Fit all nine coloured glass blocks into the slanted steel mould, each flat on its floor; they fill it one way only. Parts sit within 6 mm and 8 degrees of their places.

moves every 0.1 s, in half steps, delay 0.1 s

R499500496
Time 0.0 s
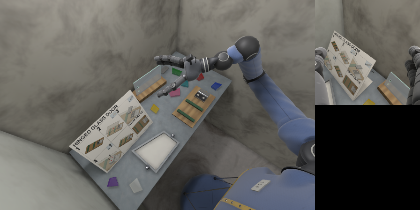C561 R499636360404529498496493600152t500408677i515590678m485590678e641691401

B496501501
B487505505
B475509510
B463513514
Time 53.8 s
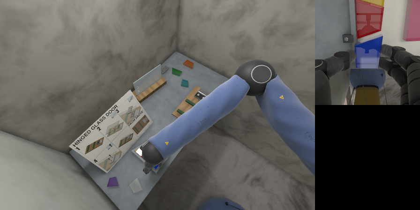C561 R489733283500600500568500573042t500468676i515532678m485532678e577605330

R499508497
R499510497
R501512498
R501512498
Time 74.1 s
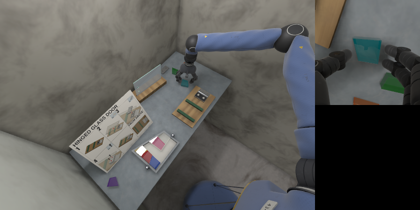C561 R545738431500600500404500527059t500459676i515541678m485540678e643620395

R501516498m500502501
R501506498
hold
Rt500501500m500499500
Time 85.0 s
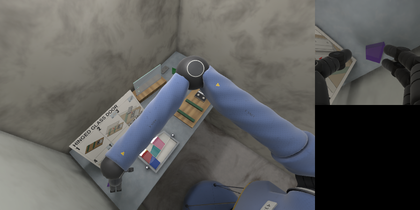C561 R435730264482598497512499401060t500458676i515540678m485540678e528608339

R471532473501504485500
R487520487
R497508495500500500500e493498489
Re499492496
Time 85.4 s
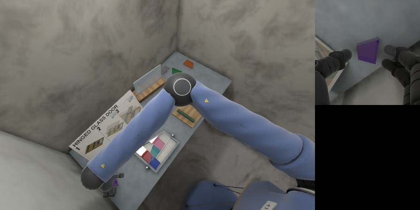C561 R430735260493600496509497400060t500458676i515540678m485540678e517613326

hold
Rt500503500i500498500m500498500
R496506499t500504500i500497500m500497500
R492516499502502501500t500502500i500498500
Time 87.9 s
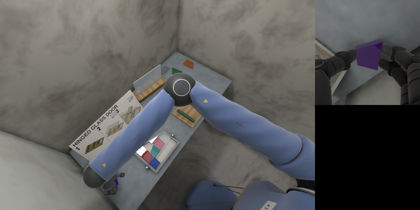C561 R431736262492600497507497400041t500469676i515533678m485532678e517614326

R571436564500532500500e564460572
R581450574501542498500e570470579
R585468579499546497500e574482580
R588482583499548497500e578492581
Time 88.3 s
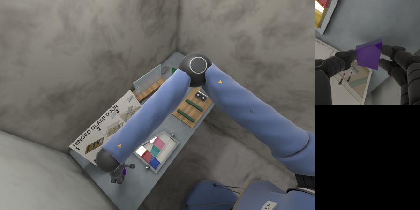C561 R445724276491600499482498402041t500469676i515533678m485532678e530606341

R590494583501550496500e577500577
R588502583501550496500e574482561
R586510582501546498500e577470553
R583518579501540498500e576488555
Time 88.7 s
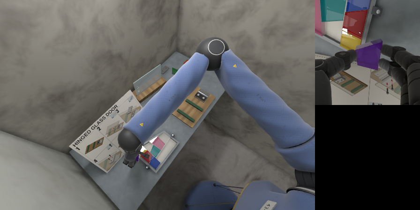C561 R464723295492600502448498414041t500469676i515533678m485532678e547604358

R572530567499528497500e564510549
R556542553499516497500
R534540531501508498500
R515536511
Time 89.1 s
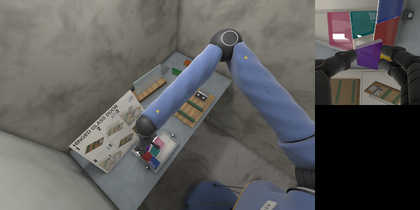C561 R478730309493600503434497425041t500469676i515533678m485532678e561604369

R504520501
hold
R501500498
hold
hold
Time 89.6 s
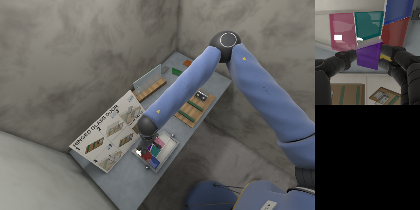C561 R479733310493600503433498426041t500469676i515533678m485532678e562607370

hold
hold
hold
R499500496
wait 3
R501502498
R501506496
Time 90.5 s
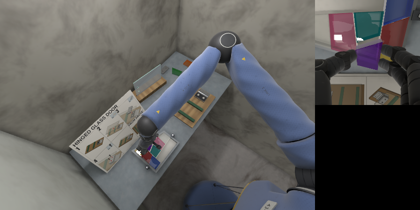C561 R479733309493600503433498426041t500469676i515533678m485532678e562607370

R501510496
R501510496
R501508496
R501504496502502501500
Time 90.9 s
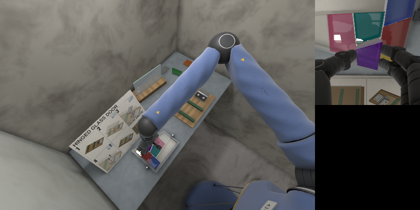C561 R479735309493600503433498426041t500469676i515533678m485532678e561609370

R501502496
R501502496
R501504496
hold
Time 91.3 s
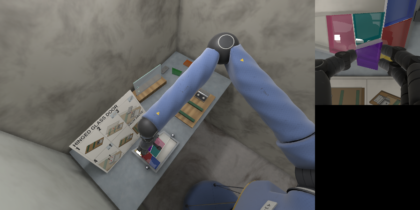C561 R479736309493600504433498426041t500469676i515533678m485532678e561609370

hold
hold
R501500498
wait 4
Rt500509497i500493498m500493498
Rt500501500i500499500m500499500
Rt500499500i500501500m500501500
Rt500497500i500503500m500503500
Rt500497500i500504500m500504500
Rt500497500
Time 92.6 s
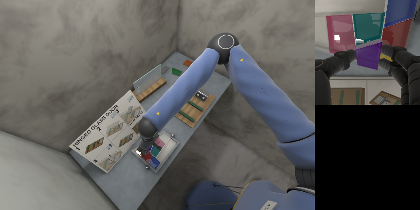C561 R479736309493600504433498426045t500467676i515535678m485534678e561609370

Ri500501500m500501500
hold
Rt500498500
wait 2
Rt500499500
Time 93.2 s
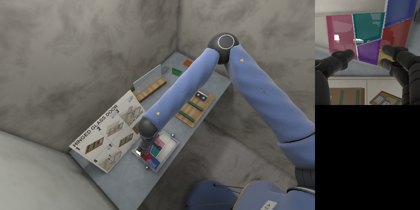C561 R479736309493600504433498426052t500463676i515537678m485537678e561609370

hold
R499488497
R499464497
R509444518
R528438554500502500500
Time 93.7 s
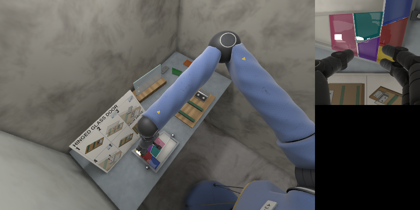C561 R479731309493600504433498426052t500462676i515537678m485537678e562607370

R541446590498506499500t500491500i500508500m500508500e589468536
R551460612499510497500t500483500i500516500m500517500e600478542
R554474620501514498500t500482500i500518500m500518500e598490540
R556482622501520498500e599498538
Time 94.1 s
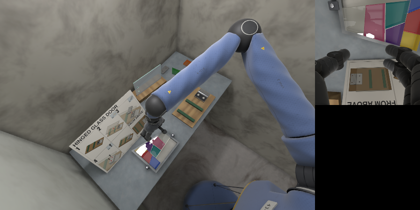C561 R488721330494600504429498430074t500451677i515547679m485548679e579601378

R556484622501528498500e594504534
R556484622501534498500e590504528
R554486620499538497500e581506523
R554488620499540497500e573480510
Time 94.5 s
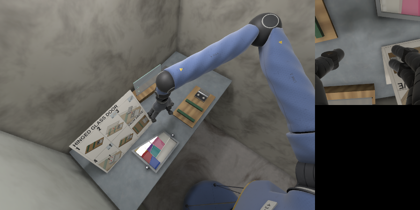C561 R500717356495600504415498447091t500443677i515556678m485556678e600601385

R556488622501540498500e566474503
R556484620501540498500e563490507
R558488623501542498500e560508510
R556488622501542498500e552510509
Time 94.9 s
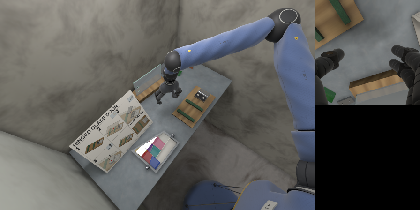C561 R511714383497600504403498474091t500443676i515556678m485556678e616599388

R554488620499542497500e544514508
R556488622499540497500e540512507
R556490622501540498500e534512505
R556488622501540498500e526512505
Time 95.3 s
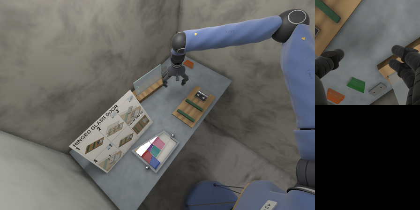C561 R523712410499600502400499505091t500443676i515556678m485556678e627602390

R556492620500542500500e521514505
R556498620500542500500e511516506
R556506620501540498500e501518504
R556514620501538498500e489524507
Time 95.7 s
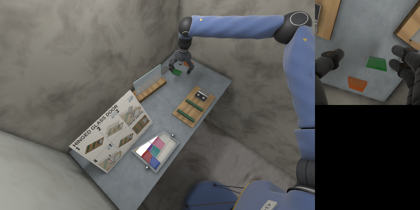C561 R535711437500600500406500535091t500443676i515556678m485556678e632604391

R556522620503536499500e485528508
R555528618502530501500e474532508
R555536618502524501500e461538508
R552548615503518499500e447546507
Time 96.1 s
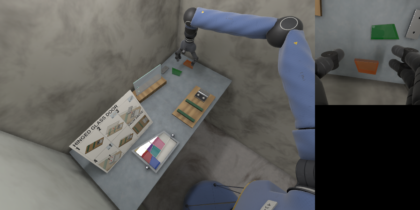C561 R547716463500600499418501557091t500443676i515556678m485556678e629610392

R544558600504512499500
R534568575504506499500
R522566548
R509556522
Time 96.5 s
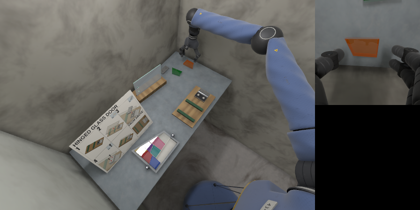C561 R556729483500600499423501564091t500443676i515556678m485556678e618621394

R501536504
hold
R499502497502500501500
hold
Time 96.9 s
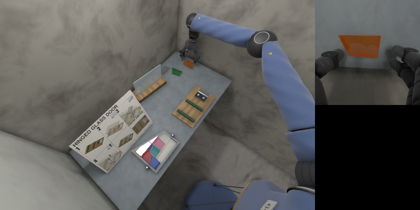C561 R557735485500600500423500563091t500443676i515556678m485556678e616626394

hold
R504486489
R510478482500502500500
R515492482
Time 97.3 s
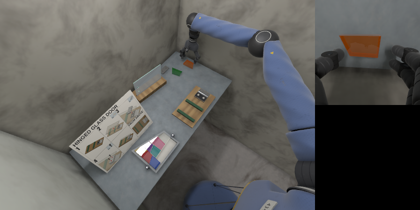C561 R557733484500600500423500563091t500443676i515556678m485556678e617626395

R511514485
R505514491500500500500
R501504496
hold
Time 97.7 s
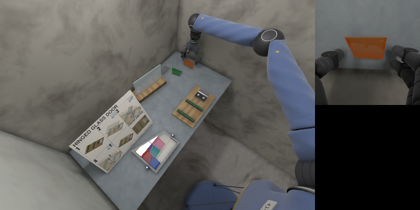C561 R559735482500600500423500564091t500443676i515556678m485556678e622625395

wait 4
R501498496
hold
hold
hold
R501506496t500502500i500499500m500499500
R503516497t500507500i500496500m500495500
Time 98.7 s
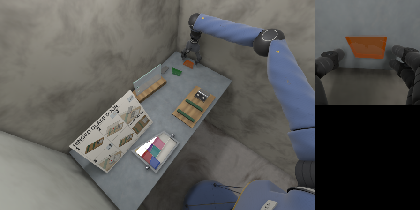C561 R559735482500600500423500564091t500443676i515556678m485556678e623625395

R503524497t500502500i500499500m500499500
R501528498t500507500i500494500m500494500
R501524498t500498500i500500499m500501500
R501516496
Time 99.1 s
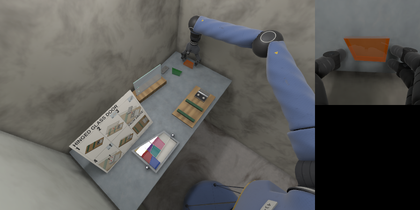C561 R559739482500600500423500564083t500447677i515553678m485553678e622628395

R501508496i500502500
hold
hold
Rt500504500i500495500m500496500
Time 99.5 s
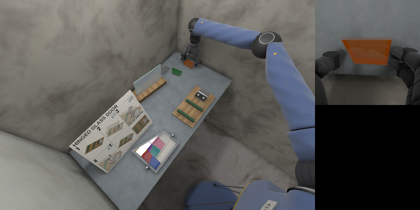C561 R559742482500600500423500564086t500445677i515554678m485554678e622629396

Rt500512500i500488500m500488500
Rt500501500i500499500m500499500
Rt500504500i500498500m500498500
Rt500509499i500494499m500494499
Rt500520497i500485498m500485498
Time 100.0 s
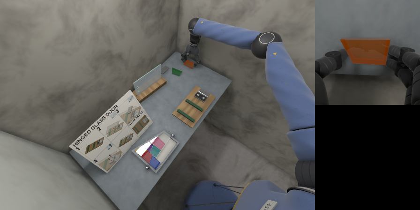C561 R559742482500600500423500564076t500450677i515549678m485549678e622629396

Ri500485498
Rt500519497i500484498m500485498
Ri500484498m500485498
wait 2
R499474491
R496452482502498501500
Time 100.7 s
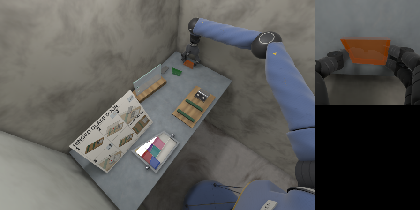C561 R559742482500600500423500564070t500454676i515547678m485547678e622629396

R488434449502490501500
R478430416500480500500e551448494
R471440397498464499500e552450490
R469456386498448499500e545460492
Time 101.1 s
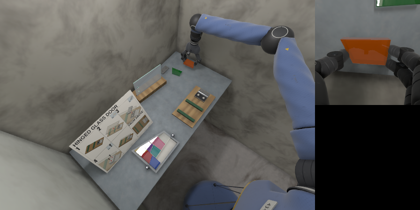C561 R557730472500600501419499558070t500454676i515547678m485546678e632620395

R470472389498434499500e536472493
R470478395498426499500e523474493
R473486404498422499500e515474492
R474488413498420499500e506476494
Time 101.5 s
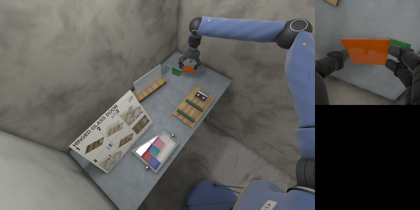C561 R551723450500600501401500516070t500454676i515547678m485546678e642613393

R478490416498418499500e506478494
R478492416498416499500e502480494
R477492418500416500500e502480494
R477494418500416500500e496480494
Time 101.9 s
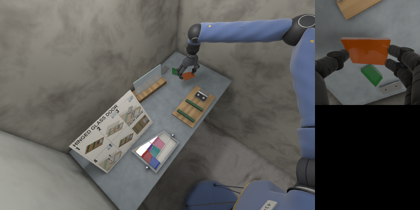C561 R546721432500600501409500458070t500454676i515547678m485546678e644608392

R477494418498418499500e491480495
R479496419498420499500e489480494
R479496419500420500500e489480494
R479496419500418500500e485482495
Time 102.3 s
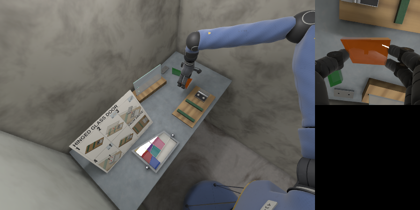C561 R542721415500600501451501413070t500454676i515547678m485546678e643603390

R477496418498418499500e483480494
R477498418498418499500e477480494
R477498418500418500500e482490498
R481498420500420500500e486510504
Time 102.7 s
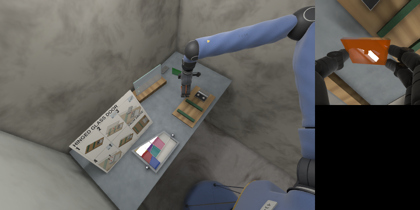C561 R537720398500600501510501401070t500454676i515547678m485546678e639598389

R481500420500418500500e480506502
R478500421498418499500e472490497
R477500418498420499500e466482495
R478500416500420500500e465480492
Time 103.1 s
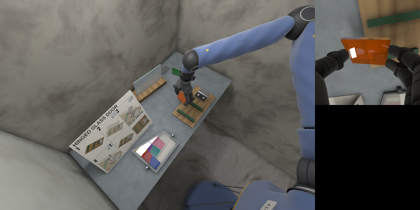C561 R533720381500600501566501425070t500454676i515547678m485546678e635598389

R479500419500420500500e463480492
R479502419500418500500e459482490
R478502421500418500500e464506500
R479502419498418499500e463516504
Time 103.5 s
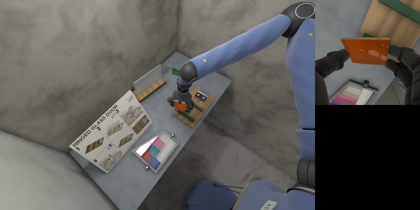C561 R528721364500600501597500476070t500454676i515547678m485546678e626593387

R480504417498420499500e454504497
R476504409500420500500e444490490
R473508400500424500500e432484483
R471512393500428500500e422484480
